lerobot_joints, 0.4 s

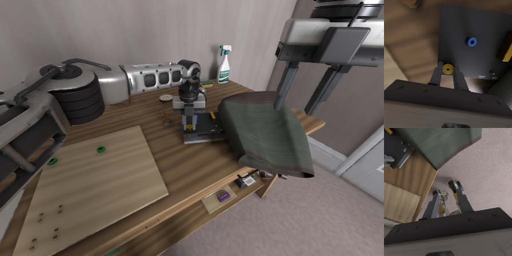R joints 131 47 -95 109 125 -105 85, 346 -184 1061, 0 0 -100, -34 -94 0, 41. L joints 98 1 -104 48 -75 85 -132, 558 11 851, 0 0 -100, 2 -100 0, 25. Torso joints 293. Base. Head 0 38. Camera 126 0 1179, 79 0 -61, 0 -100 0
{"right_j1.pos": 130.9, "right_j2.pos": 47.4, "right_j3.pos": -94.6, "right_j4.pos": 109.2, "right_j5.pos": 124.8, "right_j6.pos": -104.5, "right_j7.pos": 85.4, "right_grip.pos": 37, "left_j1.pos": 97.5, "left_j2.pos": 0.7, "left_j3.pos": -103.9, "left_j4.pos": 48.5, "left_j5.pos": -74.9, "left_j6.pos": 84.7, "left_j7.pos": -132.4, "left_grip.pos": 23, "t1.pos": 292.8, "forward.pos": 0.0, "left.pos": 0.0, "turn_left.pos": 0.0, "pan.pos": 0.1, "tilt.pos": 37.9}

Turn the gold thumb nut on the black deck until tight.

{"right_j1.pos": 130.9, "right_j2.pos": 47.3, "right_j3.pos": -94.6, "right_j4.pos": 109.2, "right_j5.pos": 124.8, "right_j6.pos": -104.5, "right_j7.pos": 85.4, "right_grip.pos": 37, "left_j1.pos": 97.4, "left_j2.pos": 0.9, "left_j3.pos": -103.6, "left_j4.pos": 48.6, "left_j5.pos": -75.2, "left_j6.pos": 84.9, "left_j7.pos": -136.6, "left_grip.pos": 0, "t1.pos": 292.8, "forward.pos": 0.0, "left.pos": 0.0, "turn_left.pos": 0.0, "pan.pos": 0.2, "tilt.pos": 37.9}
